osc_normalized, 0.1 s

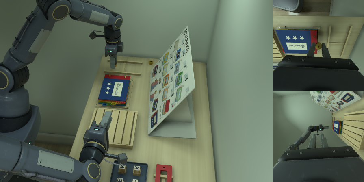R 493 113 216, -8 100 0, 0 0 -100, 15. L 347 545 96, 0 0 -100, -12 99 0, 23. Base. Camera 784 -551 966, -21 72 -66, 95 30 2

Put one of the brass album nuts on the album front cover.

[0.000, 0.000, 0.000, 0.000, 0.000, 0.000, 0.73, -0.032, -0.039, 0.000, -0.004, 0.000, 0.085, 1.00, 0.000, 0.000, 0.000]
